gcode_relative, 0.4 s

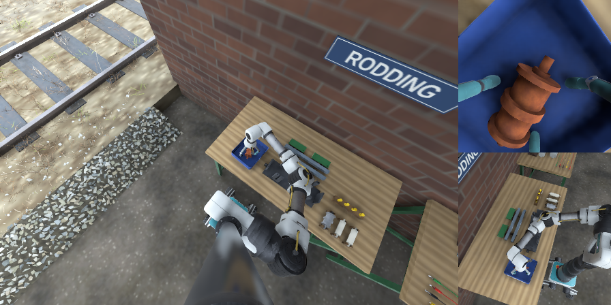R 454 185 19, 0 0 -100, -26 97 0, 100, tips 0 -61 199, 47 28 199, -47 27 199. Base. Camera 23 32 1119, 28 22 -93, 61 -79 0

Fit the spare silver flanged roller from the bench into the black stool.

G91 G1 X0.3 Y-0.1 Z2.0 A0.0 B0.0 C0.0 S97.5
M100 (thumb) 0.0 3.6 0.0
